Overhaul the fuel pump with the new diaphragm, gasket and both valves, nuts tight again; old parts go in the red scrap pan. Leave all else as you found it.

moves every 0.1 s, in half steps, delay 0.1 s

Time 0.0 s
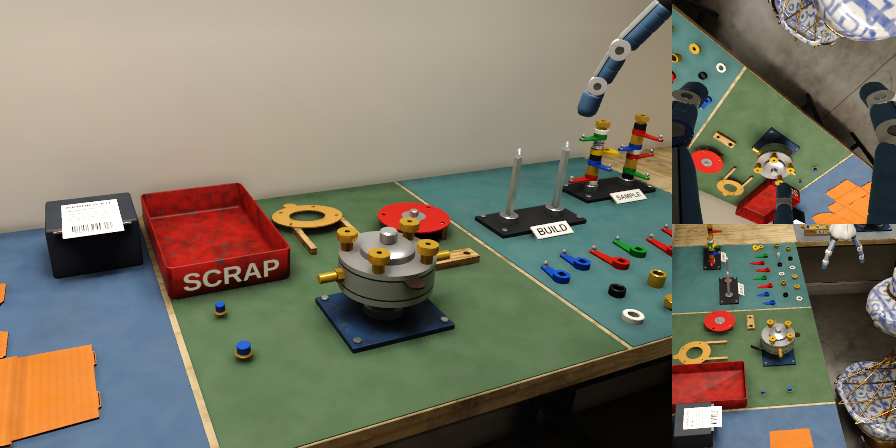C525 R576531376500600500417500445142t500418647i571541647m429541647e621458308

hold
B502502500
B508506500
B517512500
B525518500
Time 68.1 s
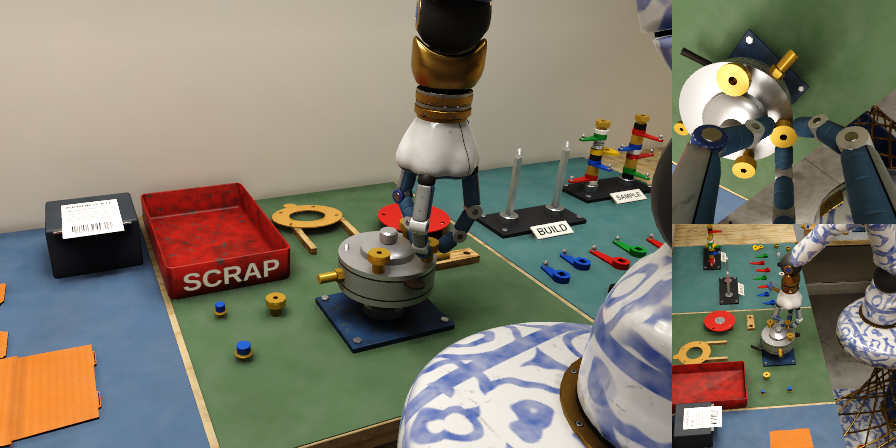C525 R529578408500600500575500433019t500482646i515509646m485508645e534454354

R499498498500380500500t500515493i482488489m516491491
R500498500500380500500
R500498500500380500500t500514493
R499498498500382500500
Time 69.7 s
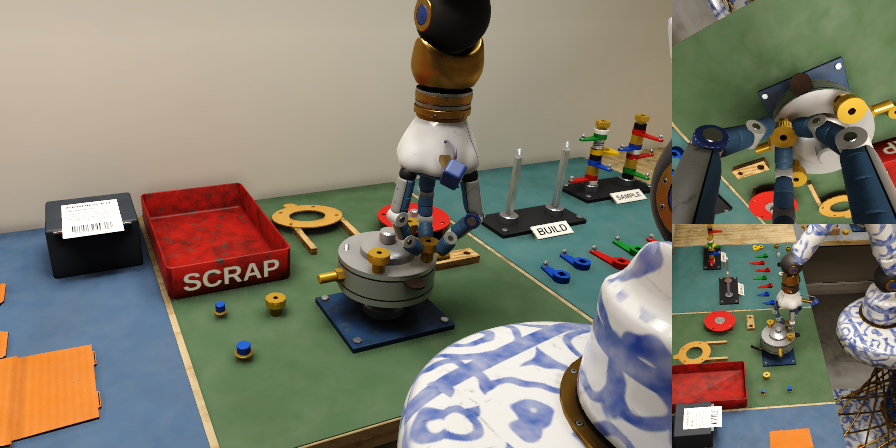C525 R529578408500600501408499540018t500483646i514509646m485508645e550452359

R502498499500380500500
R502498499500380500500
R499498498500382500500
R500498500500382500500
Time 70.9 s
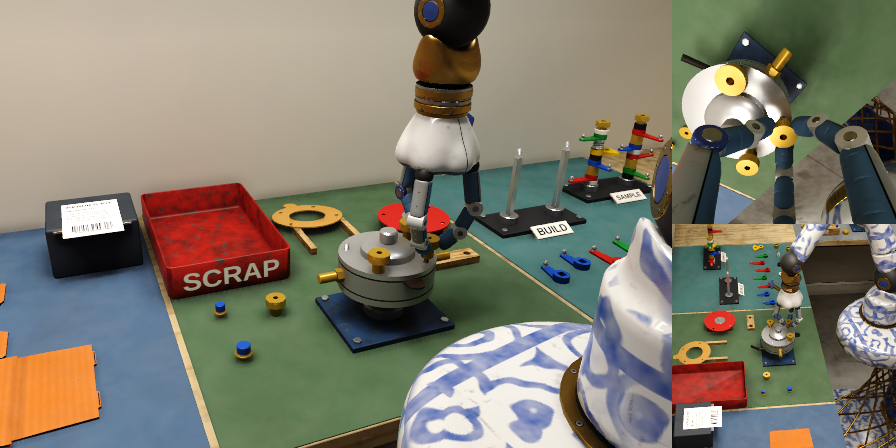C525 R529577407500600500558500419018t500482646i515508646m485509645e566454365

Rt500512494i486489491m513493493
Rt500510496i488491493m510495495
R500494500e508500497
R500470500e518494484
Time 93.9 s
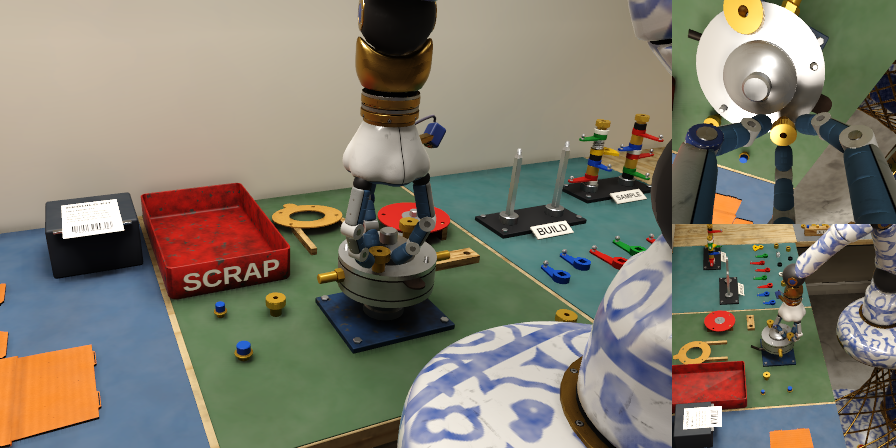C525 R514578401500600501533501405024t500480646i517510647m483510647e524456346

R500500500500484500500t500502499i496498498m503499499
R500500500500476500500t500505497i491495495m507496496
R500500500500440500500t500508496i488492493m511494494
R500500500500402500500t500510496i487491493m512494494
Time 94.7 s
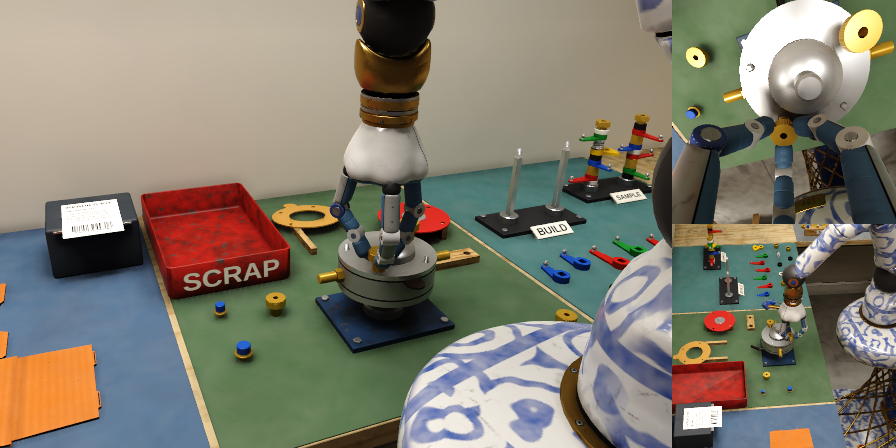C525 R514578401501600500595500469019t500482646i515509646m485508646e530454349

R499498498501380502500
R499498498500380500500
R499498498499380498500
R499498498498382501500
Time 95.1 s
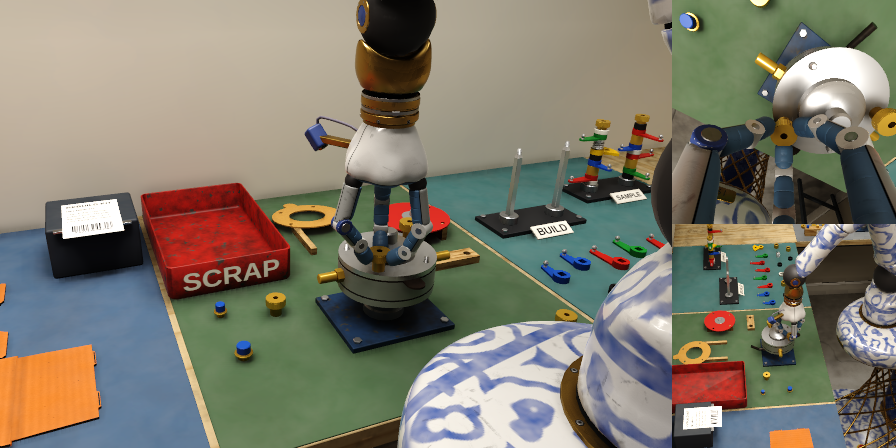C525 R514578402500600501577499564019t500482646i515509646m485508646e535453352

R499498498498382501500
R499498498500382500500
R499498498500382500500
R501498497500380500500
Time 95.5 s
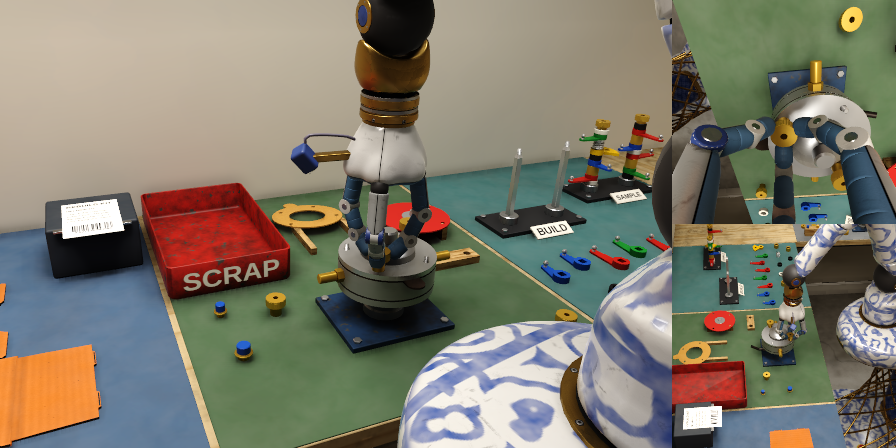C525 R514578402500600501510499599019t500482646i514510646m485508646e538453354

R501498497498382501500i483486489m518491490
R501498497497384499500
R501498497500382500500
R501498497500380500500
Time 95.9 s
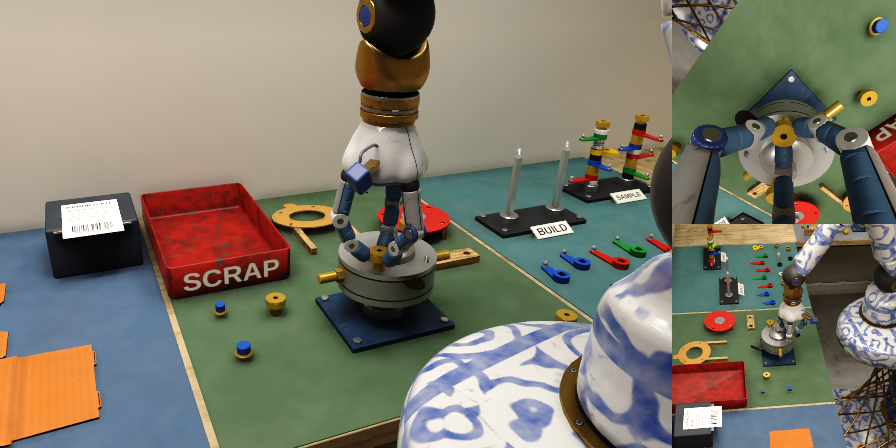C525 R514578402500600500422500562018t500482646i514509646m485508646e543452357

R501498497500380500500
R501498497499382498500
R501498497500382500500
R502498499500382500500
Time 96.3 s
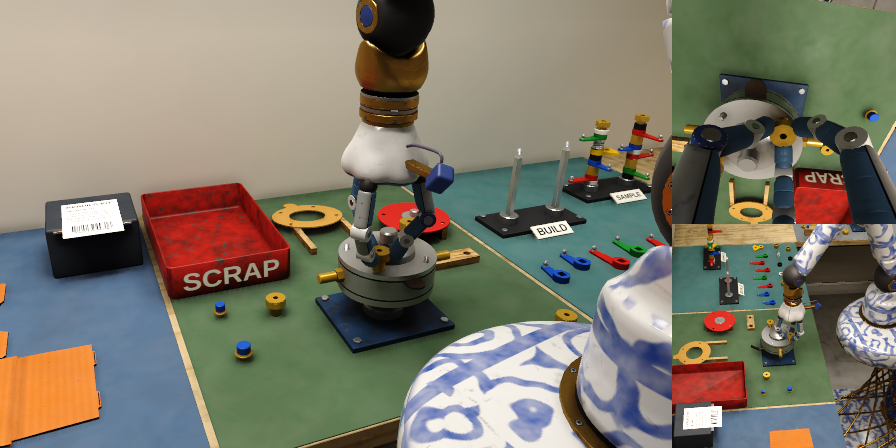C525 R514578401500600501402500478018t500482646i514509646m485508646e546452359

R502498499500382500500
R502498499499382498500
R502498499500380500500
R502498499500380500500
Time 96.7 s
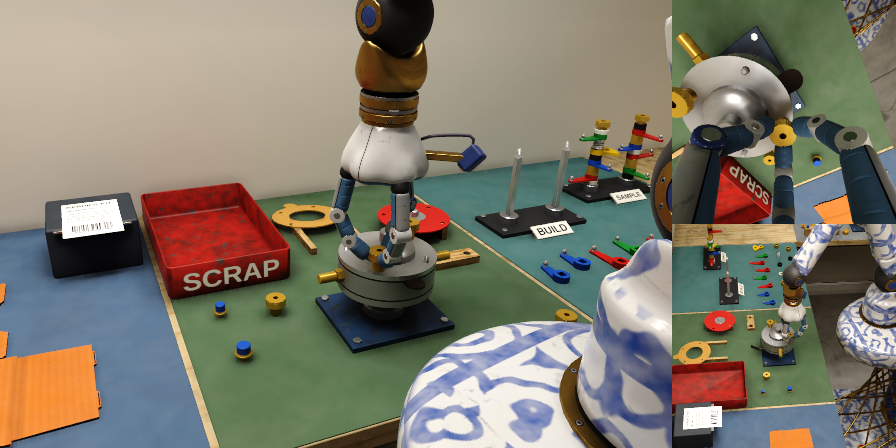C525 R514578401500600500446500416018t500482646i514508646m485508646e549453361

R502498499500382500500
R500498500500382500500
R500498500500382500500t500514493i484488489m517492490e533508521
R500500500500390500500e549516535
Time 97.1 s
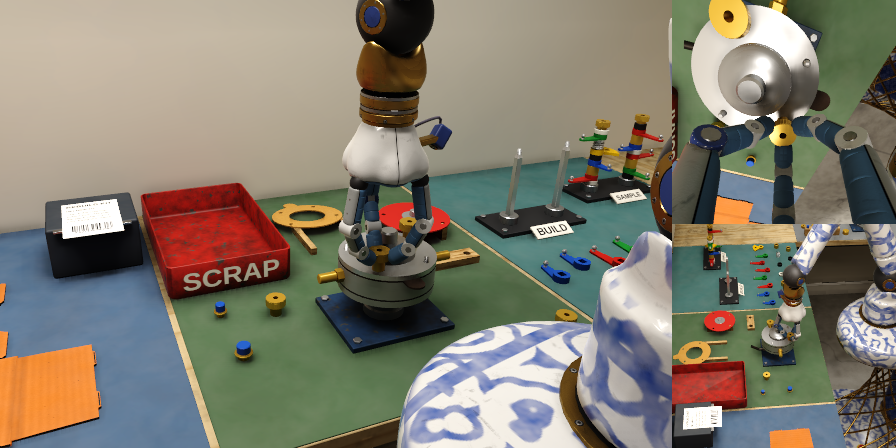C525 R514578401500600500542500409018t500481646i515508646m486508646e555454365

R500498500498430501500
hold
R500498500500498500500
Rt500511495i485490491m512493493
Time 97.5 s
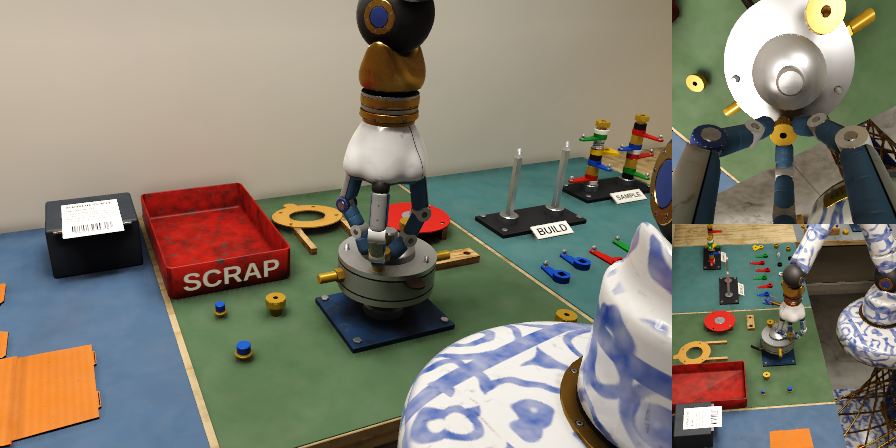C525 R514578401500600500576500435018t500482646i516508646m486508645e560456369

Rt500507497i490494495m507496496
R500498500500506500500t500502499i497498499m503499499e507502503
R500498500500514500500t500499500i501500500m500501500e508502505
R500498500500528500500t500499500i501500500m499500500
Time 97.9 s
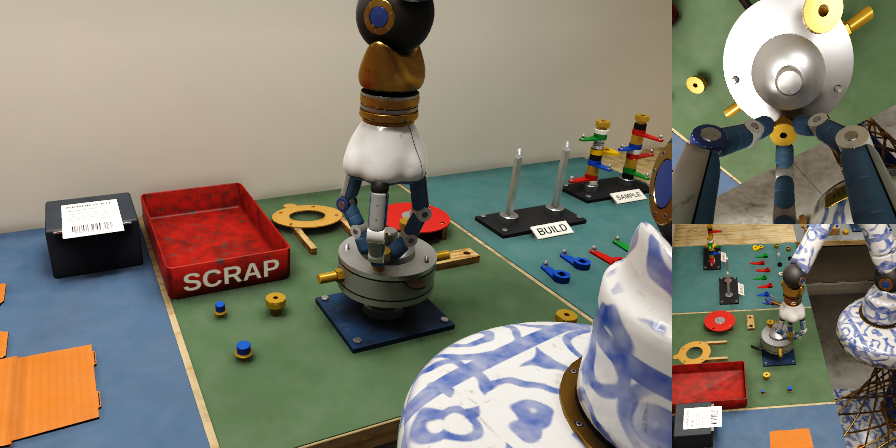C525 R514577401500600500572500431021t500480646i517508647m485510646e561456369

R500498500500544500500t500499500i501501500m499500500
R500498500500574500500t500498500i501501500m498500500
R500498500500602500500i502502499m498501499
R500498500500616500500t500498499
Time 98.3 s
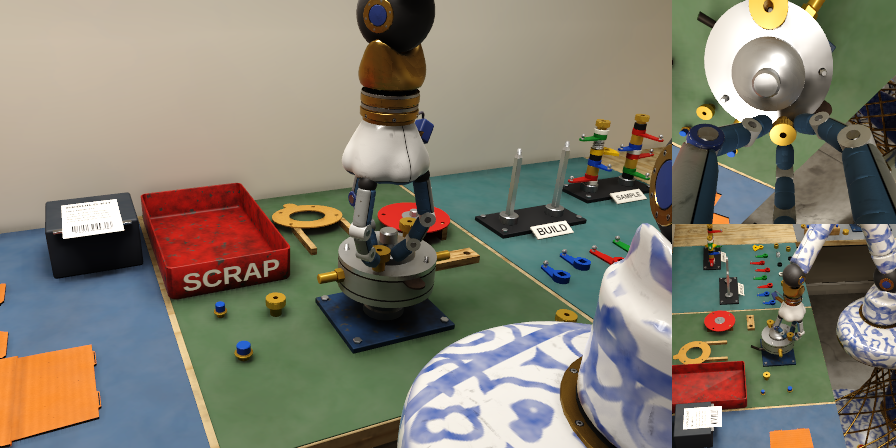C525 R514577401500600500527500404025t500478646i518509647m483510646e558454366

R500500500500618500500t500500499i502502500m498501500
R500500500500616500500t500499500m498501501
R500498500500616500500m498501501
R500498500500618500500t500499501
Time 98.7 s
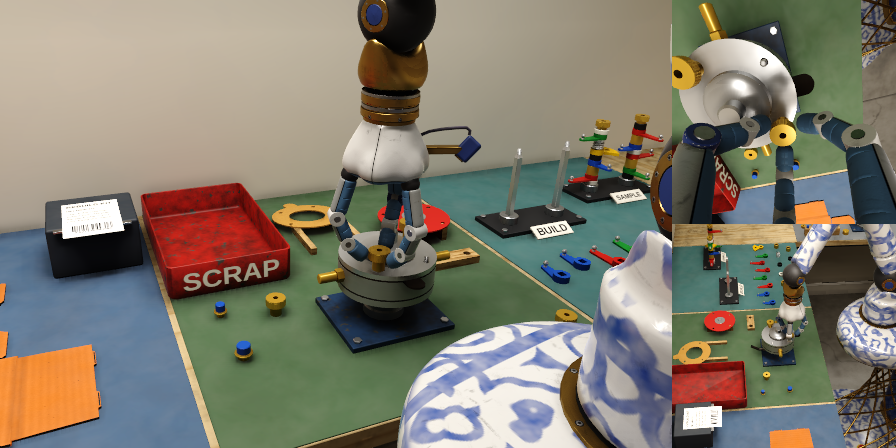C525 R514577401499600500443500418029t500477646i520511647m482511646e553453363

R500500500499618498500m498500501
R500500500499616498500
R500500500500616500500m499500500
R500500500500616500500
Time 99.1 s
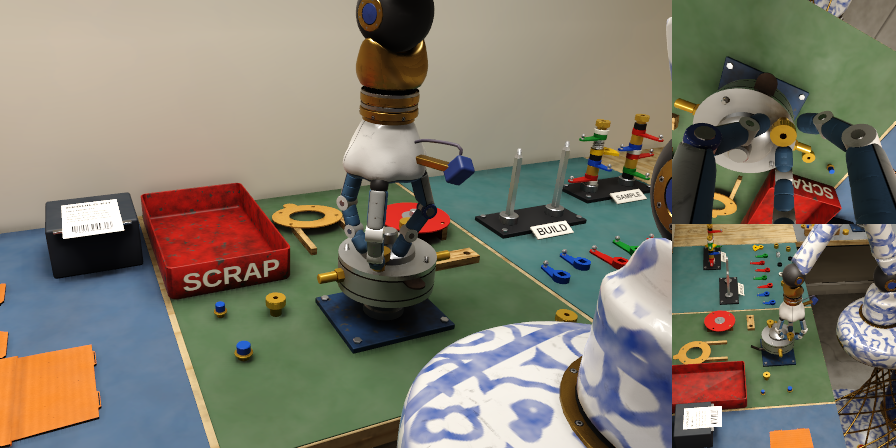C525 R514577401500600500402500481030t500477646i520511647m480511647e550453361

R500498500500618500500
R500498500500618500500
R500500500500616500500
R500500500500618500500
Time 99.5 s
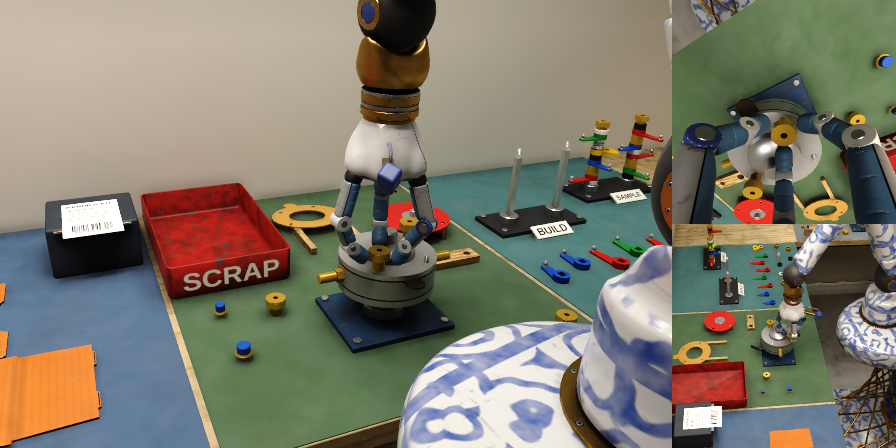C525 R514577401499600500423499564030t500477646i520511647m480511646e546452358

R500500500500618500500
R502500499500616500500
R500500500500618500500
R500500500500618500500
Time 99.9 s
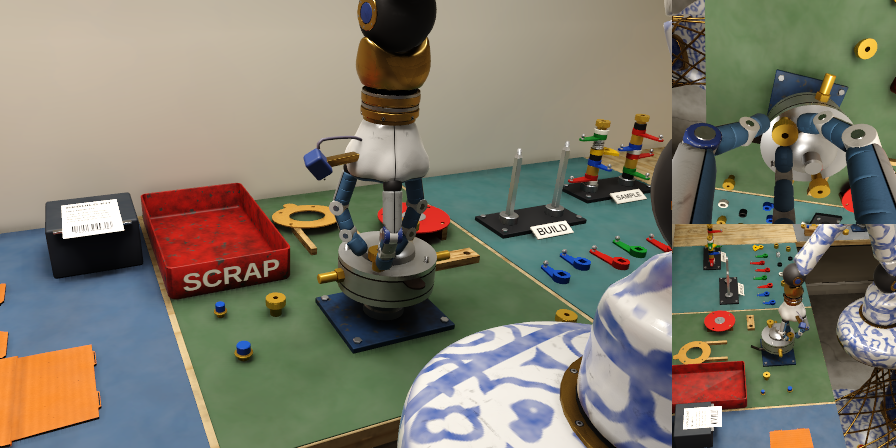C525 R514577401500600501512500599030t500477646i520511647m480511646e542452356

R500500500500616500500
R500500500500618500500
R500500500500616500500
R500500500500616500500
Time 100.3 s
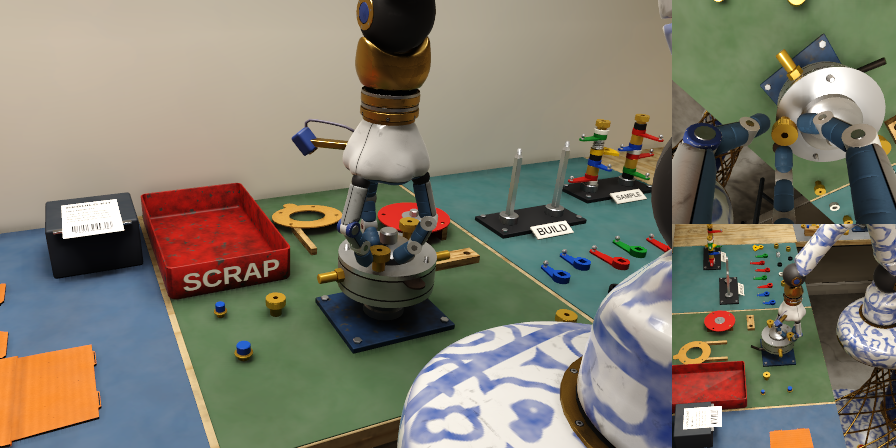C525 R514577401500600501584500554030t500477646i520511647m480511646e538452354

R500498500500616500500
R500498500500618500500
R500500500500618500500
R500500500500618500500
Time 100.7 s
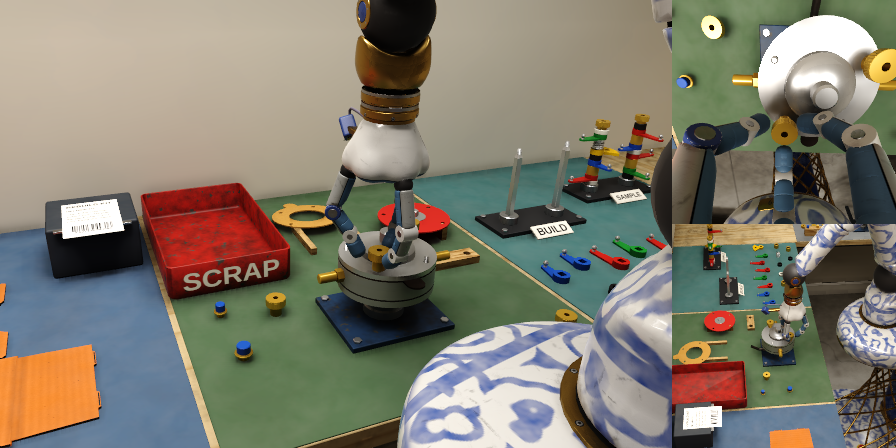C525 R514577401500600501595500469030t500477646i520511647m480511646e535453351

R500500500500616500500
R502502499499616498500
R502502499499608498500e454512477
R499500498500568500500
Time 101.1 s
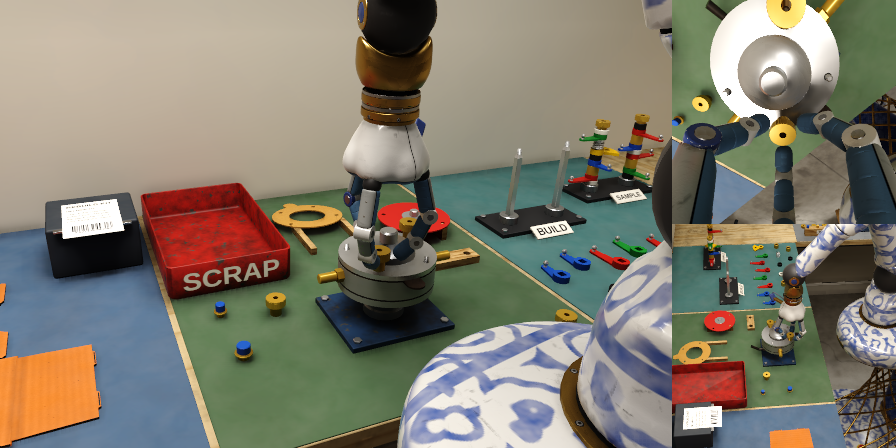C525 R515577401500600500539500408030t500477646i520511647m480511646e528454348

R497500499502524499500
R501500502500504500500
hold
hold
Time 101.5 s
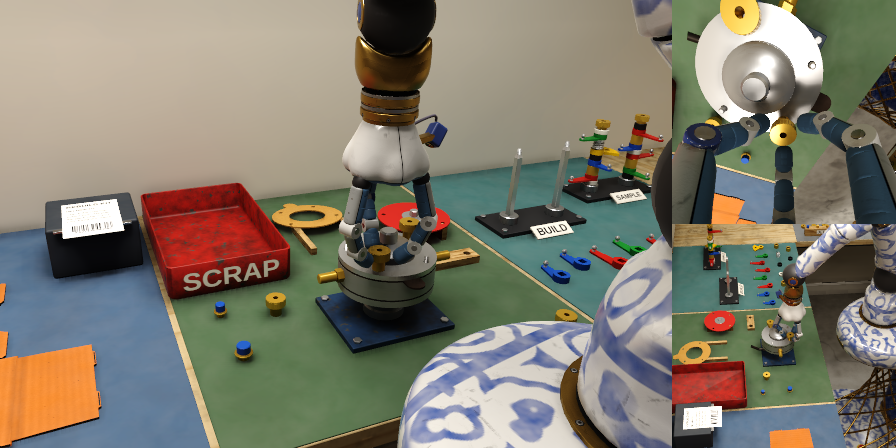C525 R514577401500600500529500404030t500477646i520511647m480511646e527455347

R500502500500496500500t500502500i497499500m502499500e492504495
R500502500500492500500t500505500i495498500m504498500e488506493
R500502500500488500500e492504495
R502500499500486500500t500505500i496498500m504498500
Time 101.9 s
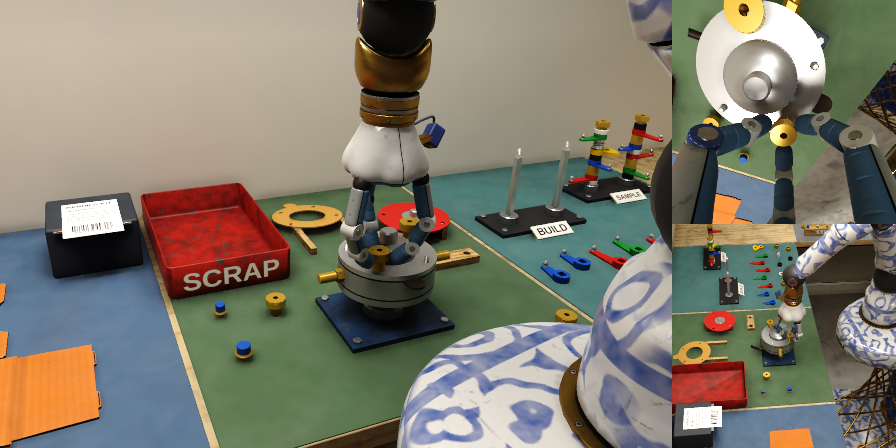C525 R514578401500600501534501406024t500480647i517510647m483510647e525456346

R500500500500484500500t500502499i497498498m502499499
R500500500500476500500t500505497i493495496m506496497
R499500498500440500500t500509495i489493493m510494494
R500498500500402500500t500510495i488492493m512494494
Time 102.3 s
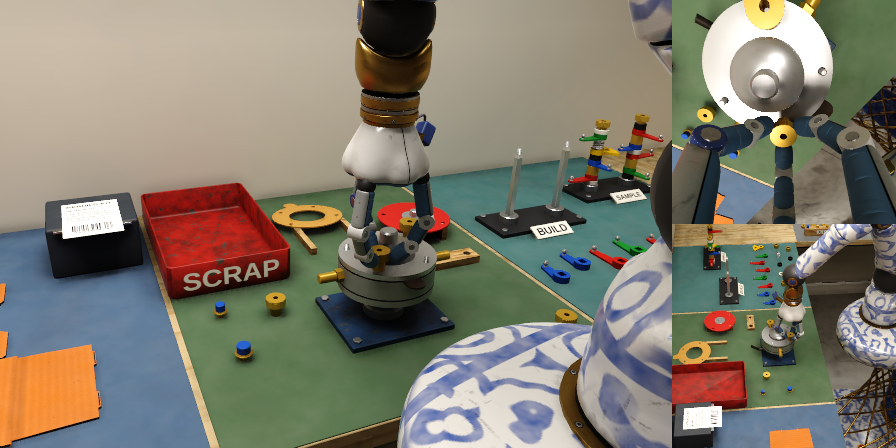C525 R514578401500600500557500418020t500481646i515509646m485508646e527455347

R500498500500384500500t500510496i487491493
R500498500500382500500t500512495i486490492m513493493
R500498500500382500500t500513494i484489491m514492492
R499498498501382502500i483488490m515491491
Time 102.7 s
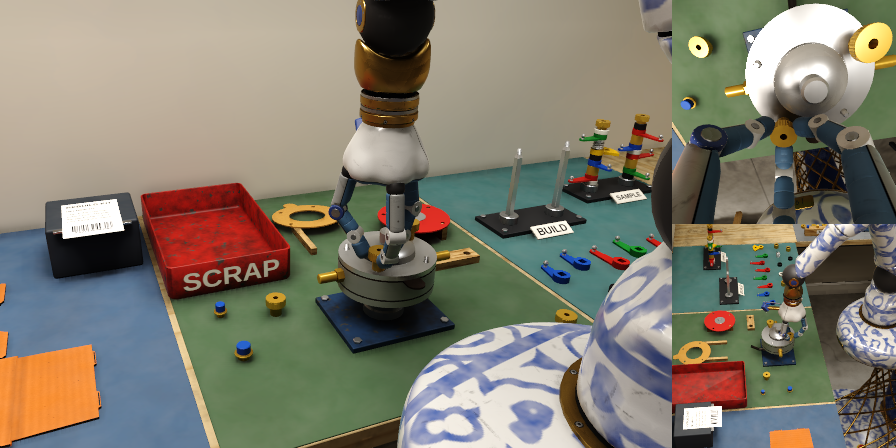C525 R514578402501600500598500480019t500482646i515509646m485509645e531454349

R499498498501382502500
R499498498500382500500
R499498498500380500500
R499498498498382501500
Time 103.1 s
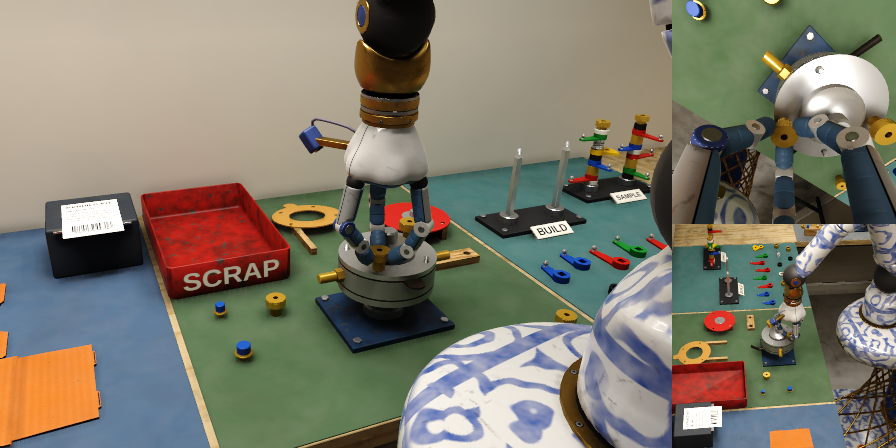C525 R514578402500600501570499572019t500483646i515509646m485509645e536453353

R499498498498380501500
R499498498500382500500
R501498497500382500500
R501498497500382500500
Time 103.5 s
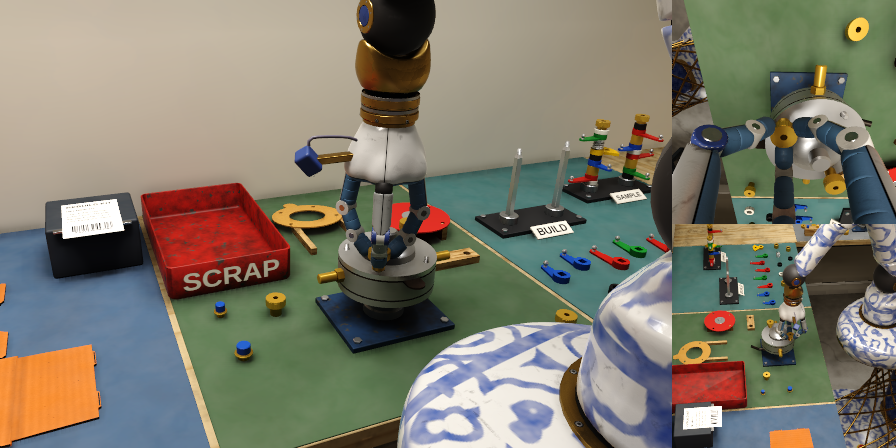C525 R514578402500600501499499600019t500483646i514509646m485509645e539453354

R501498497500382500500
R501498497499380498500
R501498497499382498500
R501498497500382500500
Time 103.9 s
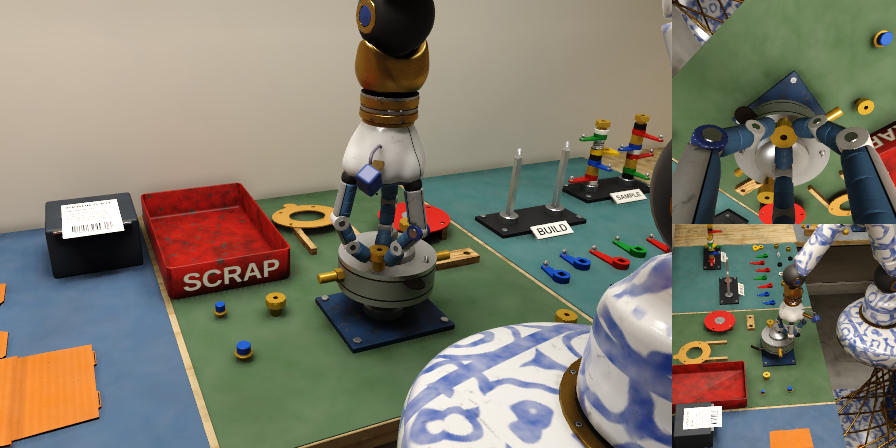C525 R514578401500600501415500553019t500482646i514509646m485508645e543453357

R502498499500382500500
R502498499499380498500t500513494i485487490m517492491
R502498499499382498500
R502498499498382501500
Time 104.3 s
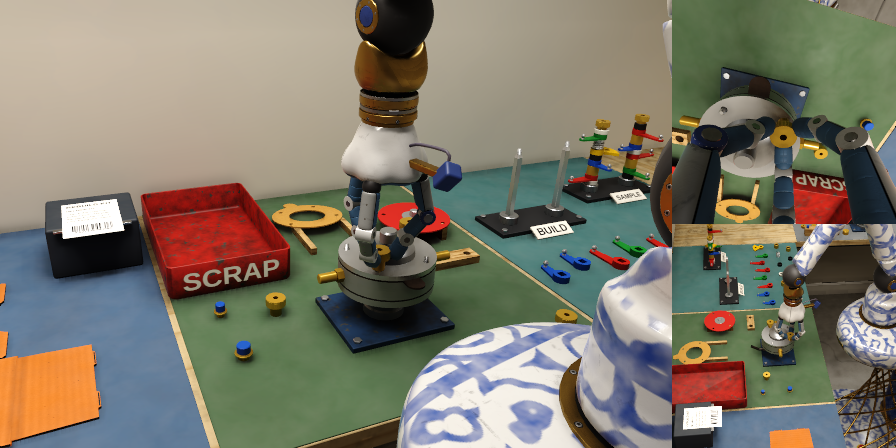C525 R514578401500600500406500467019t500482646i514509646m485508645e547453359

R502498499498382501500
R502498499500380500500
R502496499500382500500
R500496500500382500500e526502514
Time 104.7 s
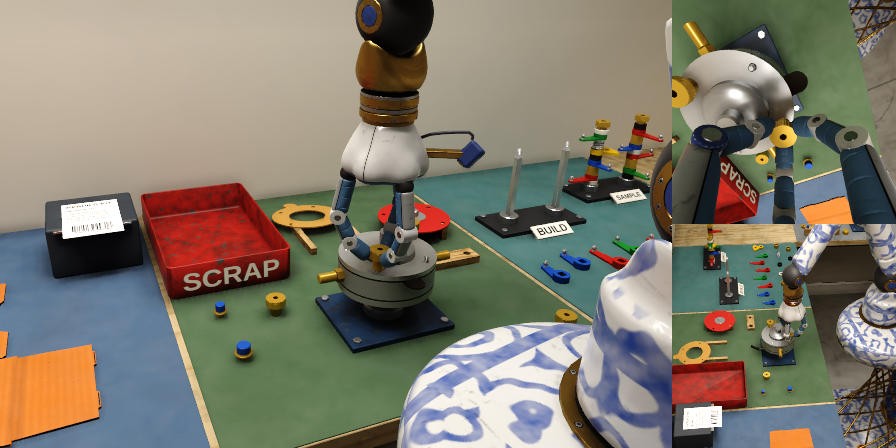C525 R514578401500600500456500410018t500482646i515508646m486509645e550453361

R500496500500382500500
R500496500500380500500t500514493m514491492
R499498498500380500500
R500498500498390501500e545512528
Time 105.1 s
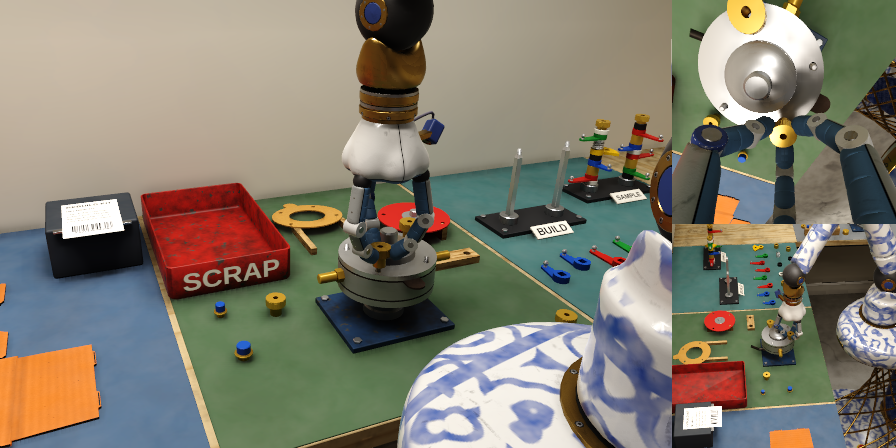C525 R514577401500600500543500410018t500482646i515508646m486509645e555454364

R500498500498432501500
Re519504511
R499498498t500512495i486491492m511492494
Rt500509496i488493494m508494496
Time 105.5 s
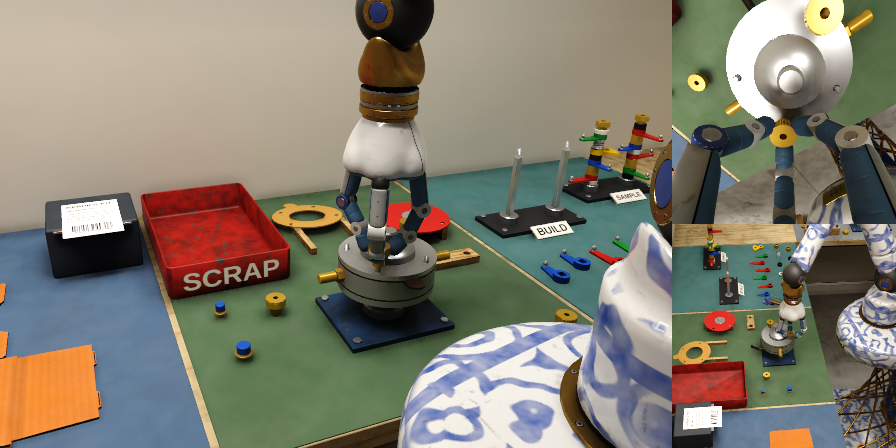C525 R514576401500600500575500434018t500482646i515508646m486509645e561455368

R501494502500500500500
R500470500t500510495e516492485
R502446499500504500500e530488473
R512452500500524500500t500511495i488491493m510494495e534490475
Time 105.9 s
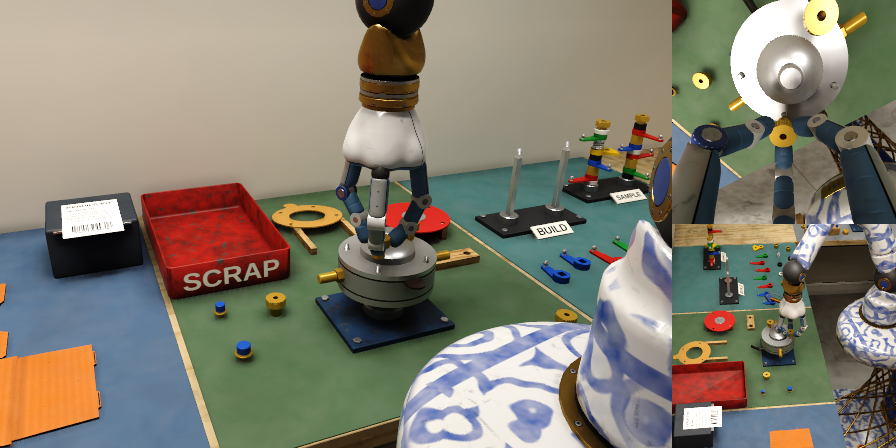C525 R514570401500600500575500434019t500482646i515508646m485508646e564454365

R523472499500550500500t500512494i486490491m512493493e524490477
R535492499500580500500t500514493i484489490m514491492
R544504495500602500500
R550512496500612500500m514491492
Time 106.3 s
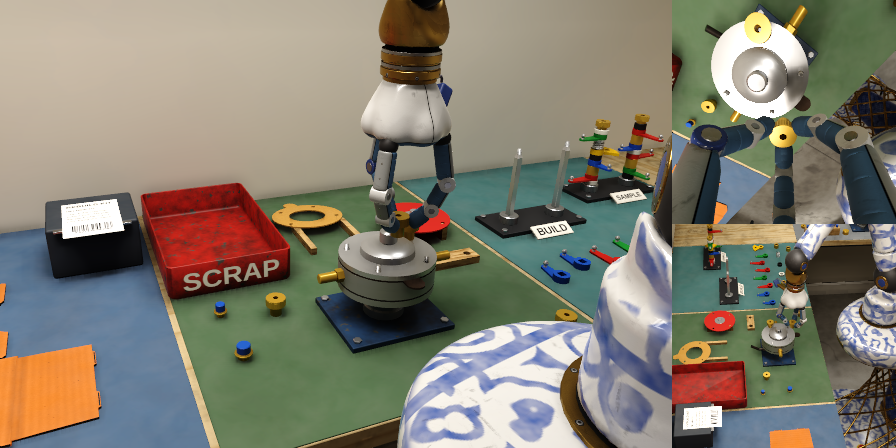C525 R521567401499600501529501404019t500482646i515508646m485508645e566451358

R555518497500614500500
R555522497500614500500
R553524497499612498500
R550528496499612498500
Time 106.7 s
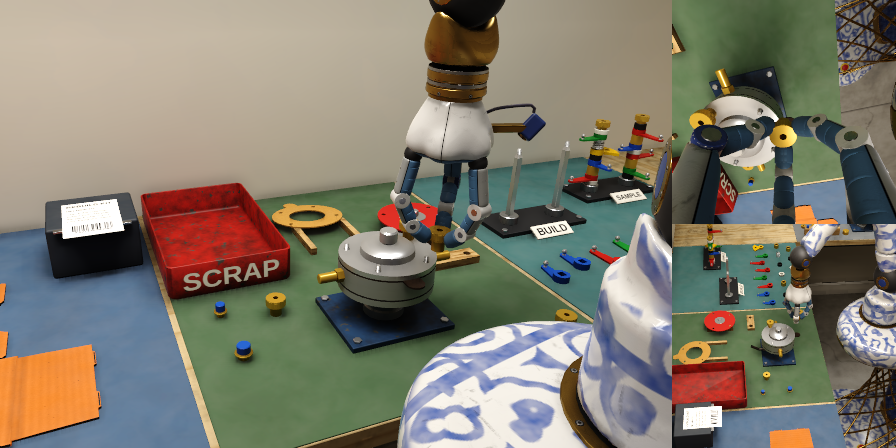C525 R533572400499600500447500415019t500482646i515508646m485508645e564449354

R550532496500614500500
R548536497502614499500
R546538497501614497500
R541540497499614498500
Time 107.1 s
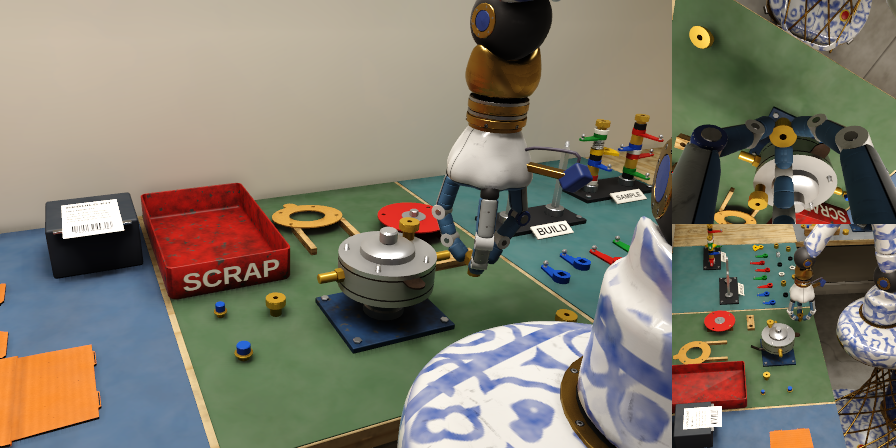C525 R544580399500600500401500485019t500482646i515508646m485508645e564450357

R539542498500614500500
R534546497500614500500
R528548499501614497500
R521546499501612497500
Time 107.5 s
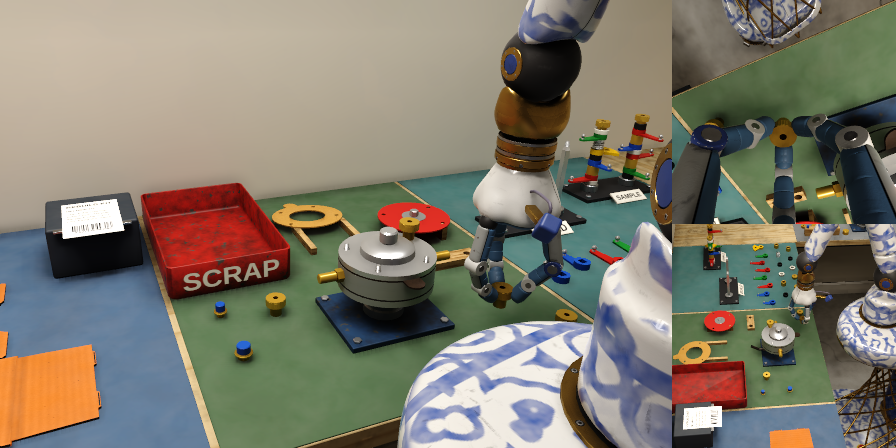C525 R551591399500600500425500566019t500482646i515508646m485508645e562454366

R515542497500608500500
R509536499500590500500
R506530501502564499500
R502524499502536499500
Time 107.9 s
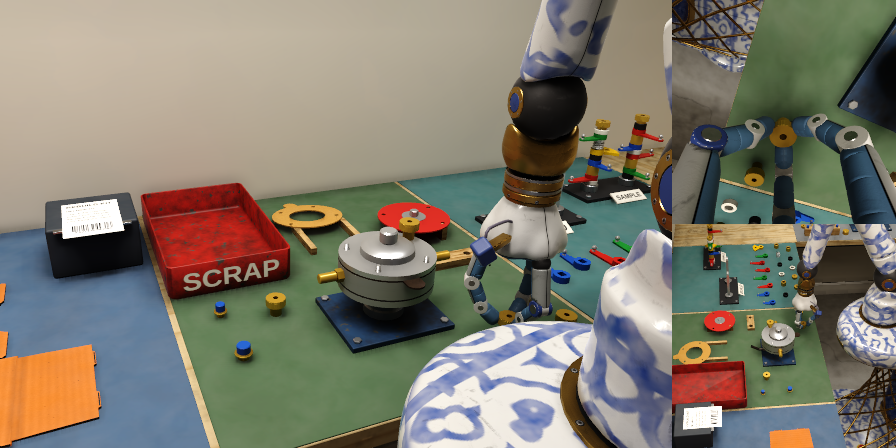C525 R554599399500600500481500598019t500482646i515508646m485508645e557459374

R501520497
R500512500t500512494i486491492m511492494
Rt500510496i489492494m508494496
hold
